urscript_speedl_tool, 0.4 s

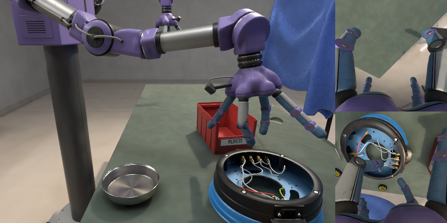R 239 253 561, 17 98 -11, 67 -4 74, 62, tips 0 -41 179, 144 0 160, 0 41 179, -144 0 160. L -4 61 1448, 0 100 0, -13 0 -99, 195, tips 0 110 179, 110 0 179, 0 -110 179, -110 0 179. Camera 1152, 0 32 95, 100 0 0

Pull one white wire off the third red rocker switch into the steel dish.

speedl(in_tool([0.028, 0.028, 0.019, -0.01, -0.03, -0.61]), a=5) # right
rq_move(174) # right
set_thumb([0.000, 0.000, 0.000]) # right
set_index([0.000, 0.000, 0.000]) # right
set_middle([0.000, 0.000, 0.000]) # right
set_ring([0.000, 0.000, 0.000]) # right
speedl(in_tool([0.000, 0.000, 0.000, 0.00, 0.00, 0.00]), a=5) # left
rq_move(0) # left
set_thumb([0.000, 0.000, 0.000]) # left
set_index([0.000, 0.000, 0.000]) # left
set_middle([0.000, 0.000, 0.000]) # left
set_ring([0.000, 0.000, 0.000]) # left
